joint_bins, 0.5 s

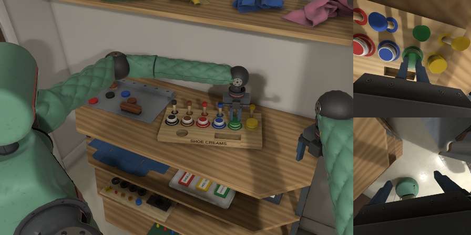R joints 70 48 -52 107 -97 116 -127, 752 -290 1079, 0 0 -100, 0 -100 0, 110. L joints 82 37 -88 82 83 -86 92, 910 218 873, 0 0 -100, 73 -68 0, 20. Torso joints 639. Camera 101 -636 1773, 41 68 -61, 84 -54 -5

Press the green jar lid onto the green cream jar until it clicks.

128 127 128 126 128 128 127 255 123 126 128 124 125 132 126 46 128
